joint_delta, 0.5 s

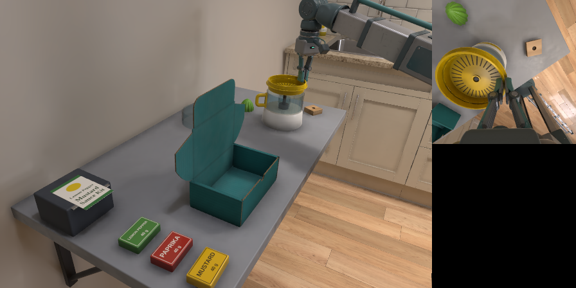R joints 19 102 102 79 0 -102 20, 642 -206 1048, 0 0 -100, -63 -78 0, 3. Torso joints 650. Base. Camera 333 935 1408, 43 -76 -49, -86 -51 2

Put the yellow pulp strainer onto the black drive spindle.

R500482498498501518500497 B500500500
